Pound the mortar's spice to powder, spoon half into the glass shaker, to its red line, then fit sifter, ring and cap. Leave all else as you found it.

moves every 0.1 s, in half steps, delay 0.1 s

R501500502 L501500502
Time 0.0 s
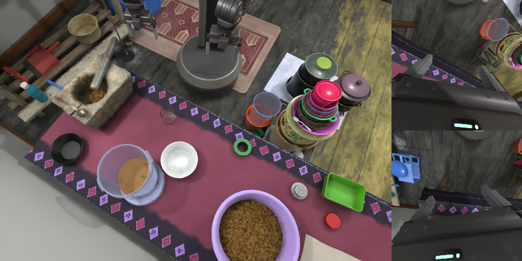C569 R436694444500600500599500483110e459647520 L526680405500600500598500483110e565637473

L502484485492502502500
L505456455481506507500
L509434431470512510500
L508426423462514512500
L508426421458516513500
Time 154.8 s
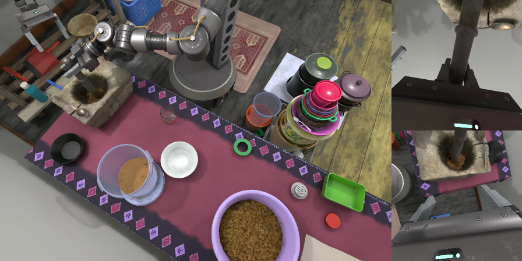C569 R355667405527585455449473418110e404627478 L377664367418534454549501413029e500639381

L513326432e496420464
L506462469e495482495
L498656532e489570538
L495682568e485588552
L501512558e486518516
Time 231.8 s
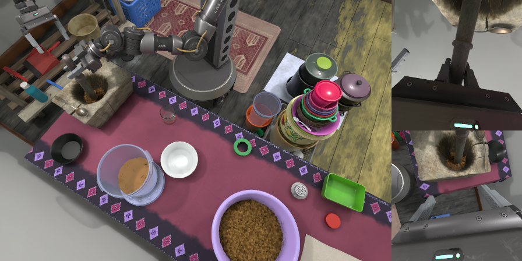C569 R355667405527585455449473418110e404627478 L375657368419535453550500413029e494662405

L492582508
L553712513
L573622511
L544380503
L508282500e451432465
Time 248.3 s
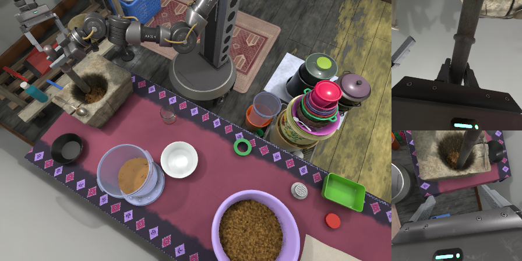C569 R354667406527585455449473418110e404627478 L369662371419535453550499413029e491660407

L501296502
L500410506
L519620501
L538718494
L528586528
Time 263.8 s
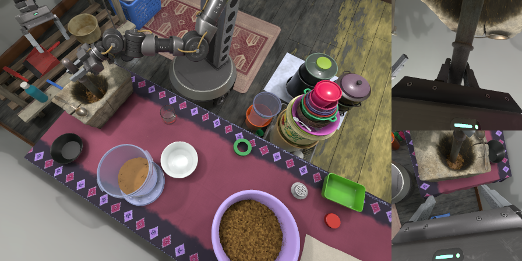C569 R355667405527585455449473418110e404627478 L377667369419535453550500413029e498665405

L447400558
L503610512
L553704465
L562574454e554534484
L526346481e479454466
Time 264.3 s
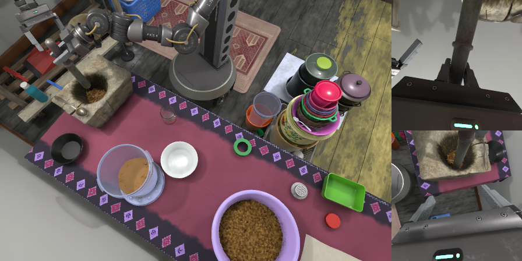C569 R354667406527585455449473418110e404627478 L370662375419535453550500413029e492661407

L496282507
L497402511
L514618496
L532722479
L540602510
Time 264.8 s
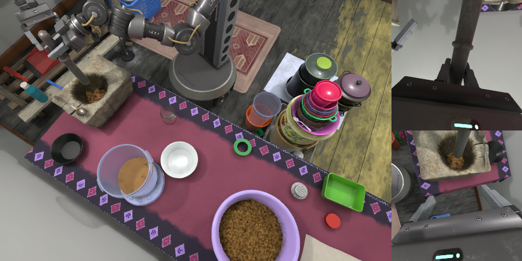C569 R355666407527585454449472418110e404627478 L373646373418534454549501413029e491657403

L527356561e477474492
L516290597e449450487
L512374592
L504574524
L497704443
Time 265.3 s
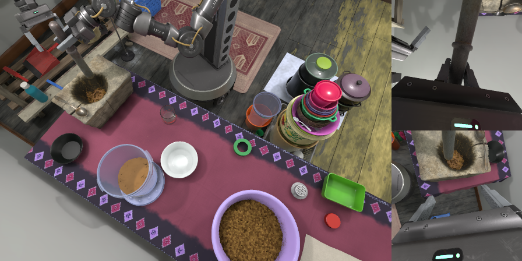C569 R355666407527585455449472418110e404627478 L379641384419536454549500413029e493659404

L501616425e528518497
L498392468e467456476
L490270511
L500358523
L503576505
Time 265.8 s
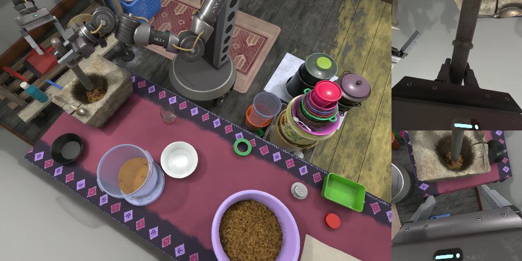C569 R354667404527585455449473418110e404627478 L376643374418535454549501413029e493658401

L502718468
L526658464
L548452493e525500479
L565296532e497470466
L573314540
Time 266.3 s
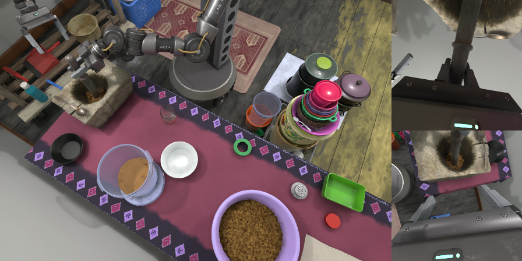C569 R354668404527585456449473418110e404627478 L379663371419536454549500413029e501664403

L569424533
L516584504
L455696473
L440644469
L465420495
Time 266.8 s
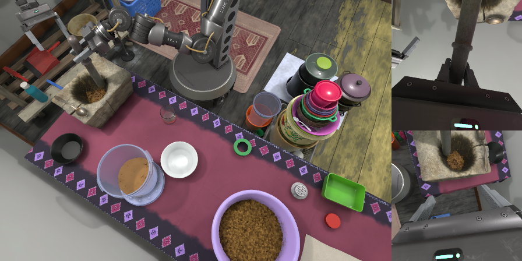C569 R356666406526585455449472418110e404627478 L386658375418534454550501413029e505665401

L496276516
L513318525
L506506515e496496499
L480674495e526530514
L480698470e529532515
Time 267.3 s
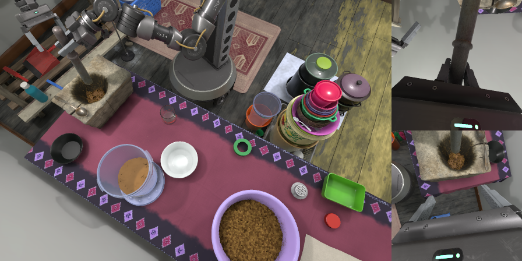C569 R356666406527585455449472418110e404628478 L382642375418535454549500413029e496659401

L517508454e514494482
L553306449e491452451
L575298455
L561436473
L506606507
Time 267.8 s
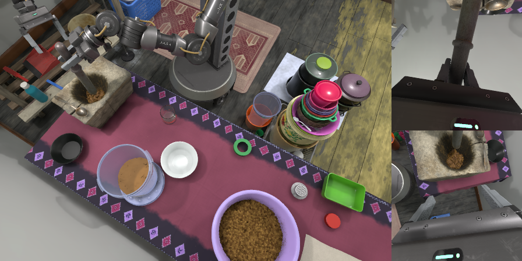C569 R354667405527585455449473418110e404628478 L385643364419536454549500413029e501659396

L453708533
L450596538
L481362528
L514282513
L523362515e465462485
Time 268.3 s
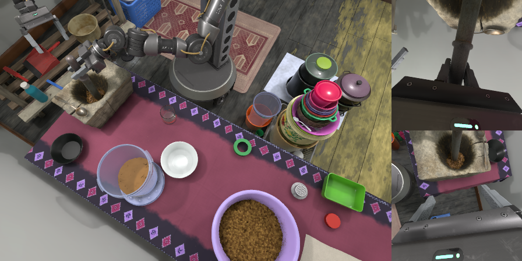C569 R353668405527585455449473418110e404627478 L380658368419536454550500413029e501663400

L505580519
L475718521
L471628516
L485380504
L499276504
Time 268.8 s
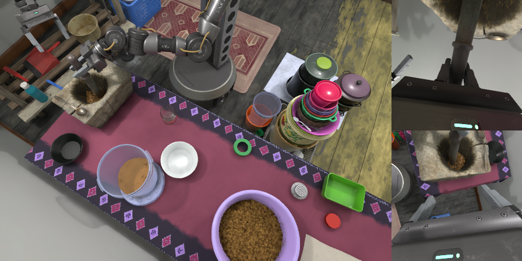C569 R355667405527585455449473418110e404627478 L379668371418535454549500413029e501665403

L509350510
L511464510e488484495
hold
L501494496
hold
